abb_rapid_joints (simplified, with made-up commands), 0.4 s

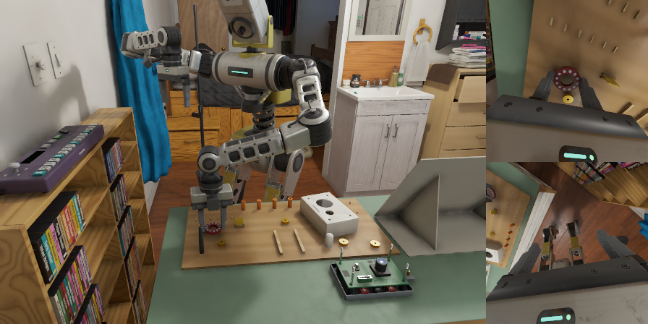R joints 110 41 -85 123 -67 96 -96, 320 -118 327, 0 0 -100, 0 -100 0, 110. L joints 69 39 -90 85 -106 75 -80, 479 199 37, 1 0 -100, -79 62 0, 49. Torso joints 419. Base. Camera 1013 748 569, -71 -58 -40, -63 78 0
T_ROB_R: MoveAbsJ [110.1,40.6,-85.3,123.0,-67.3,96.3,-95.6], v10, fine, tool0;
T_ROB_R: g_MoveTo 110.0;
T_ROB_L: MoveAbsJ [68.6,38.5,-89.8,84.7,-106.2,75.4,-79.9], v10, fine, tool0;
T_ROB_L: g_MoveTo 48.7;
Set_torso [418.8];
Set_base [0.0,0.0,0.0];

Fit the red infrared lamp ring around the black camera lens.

T_ROB_L: MoveAbsJ [70.4,53.5,-87.0,93.7,-102.7,78.0,-77.2], v300, fine, tool0;
T_ROB_L: g_MoveTo 40.8;
